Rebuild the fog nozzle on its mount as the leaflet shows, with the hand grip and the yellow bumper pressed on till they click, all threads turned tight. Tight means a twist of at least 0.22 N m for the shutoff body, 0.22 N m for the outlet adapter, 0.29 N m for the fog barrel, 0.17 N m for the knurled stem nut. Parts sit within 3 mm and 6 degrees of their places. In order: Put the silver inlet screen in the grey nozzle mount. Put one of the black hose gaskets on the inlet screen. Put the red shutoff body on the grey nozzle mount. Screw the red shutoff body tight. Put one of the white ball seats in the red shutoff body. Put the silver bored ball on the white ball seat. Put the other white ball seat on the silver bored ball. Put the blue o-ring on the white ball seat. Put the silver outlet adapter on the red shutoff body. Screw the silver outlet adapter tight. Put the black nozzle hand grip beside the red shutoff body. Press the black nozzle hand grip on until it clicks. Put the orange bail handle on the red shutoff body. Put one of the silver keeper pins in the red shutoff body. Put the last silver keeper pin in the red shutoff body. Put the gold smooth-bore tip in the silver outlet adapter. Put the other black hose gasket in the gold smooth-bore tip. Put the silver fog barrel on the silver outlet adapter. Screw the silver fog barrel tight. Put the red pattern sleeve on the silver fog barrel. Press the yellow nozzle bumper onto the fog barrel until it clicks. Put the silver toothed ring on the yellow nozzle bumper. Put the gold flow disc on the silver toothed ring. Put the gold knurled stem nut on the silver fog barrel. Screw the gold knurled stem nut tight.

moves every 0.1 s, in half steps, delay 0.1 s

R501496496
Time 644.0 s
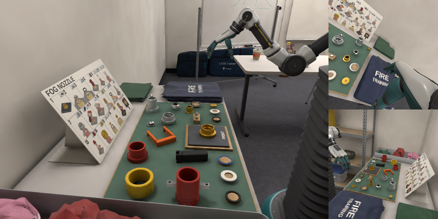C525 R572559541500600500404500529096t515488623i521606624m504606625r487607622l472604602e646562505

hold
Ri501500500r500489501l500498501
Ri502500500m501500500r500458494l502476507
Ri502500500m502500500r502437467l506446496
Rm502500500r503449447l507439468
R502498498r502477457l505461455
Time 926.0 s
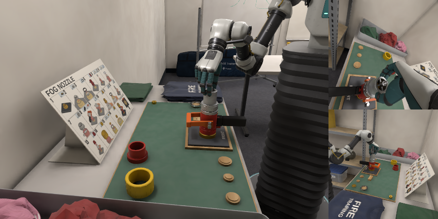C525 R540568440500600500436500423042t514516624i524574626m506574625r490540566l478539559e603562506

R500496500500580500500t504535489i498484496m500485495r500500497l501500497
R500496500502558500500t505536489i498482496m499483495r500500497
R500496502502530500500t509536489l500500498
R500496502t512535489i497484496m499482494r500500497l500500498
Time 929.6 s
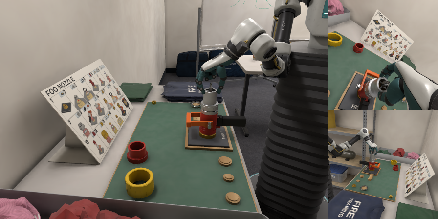C525 R540568439500600500406500534037t515521624i524570625m506576625r489543556l478542551e616557479

Rt511533488i497484495m500480493
Rt504527491i497486496
Rt495515496i497488497m499481494
Rt496506499i499495499m500492498
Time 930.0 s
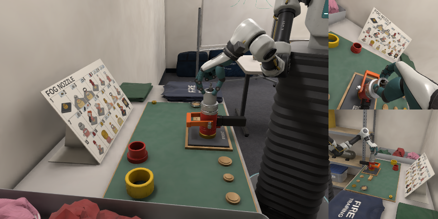C525 R539568439499600500407499536027t530529622i524569625m506575625r490543556l478542551e616557479

R510496508t499499500i500501500m500501500
Rt499497500i500503500m500503500
Rt499496500i500504500m500504500
Rt493484502i499510500m500510500r500499502l500499501
Rt489482502i498510500m500511500r500498506l501498505
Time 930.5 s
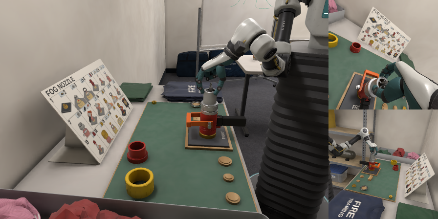C525 R540568440500600500407499537038t531525622i525576625m506579625r490543556l478542551e616557479

Rt485485501i498510500m500505500r500499505l500499504
Rt490495500i499502500m500497500r500499503l500499503
Rt495501500i500498500r500500502l500500502
Rr500500502
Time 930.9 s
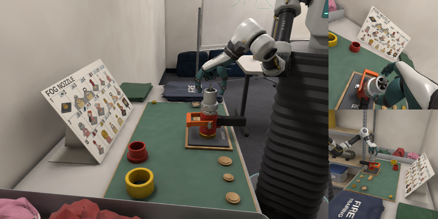C525 R540568440500600501407500537061t516509624i523585625m506585625r490541561l478540555e616556479

Rr500500502l501500502
Rr500500502
Rr500500502l501500502
Rr500500502
Rl500500502
R502496502500490500500r500499501
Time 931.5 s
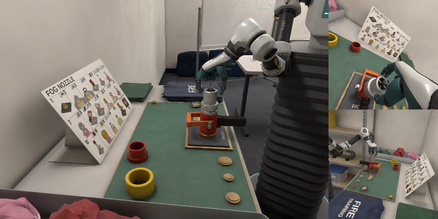C525 R540568440500600501407500537057t516511624i523582625m506583625r490541565l479540559e616556479

R502496502500474500500
R501496504500464500500t499500500
R503498503500460500500t499501500i500499500m500498500
R502496500500460500500t500504500i500498500
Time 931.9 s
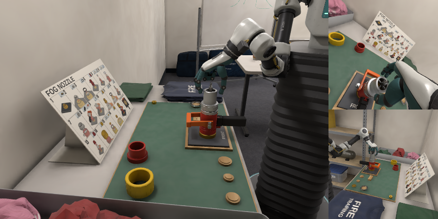C525 R540568441500600501402500520057t515511624i523582625m506583625r490540566l478540560e616559483

R502496498500460500500t500501500i500499500m500499500
R502496498500472500500
hold
hold
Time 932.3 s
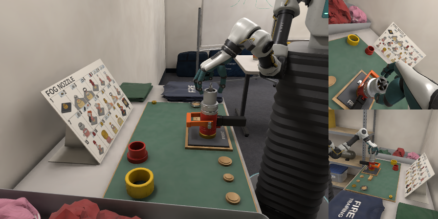C525 R540568441500600501400500496054t515512624i523581625m506581626r490540566l478540560e616560487

Rt500502500i500498500m500497500
Rt500503500i500496500m500495500
Rt501515498i500493499m500493498r500500499l501500499
Rt500505500i500495500m500495500r500500501l501499500
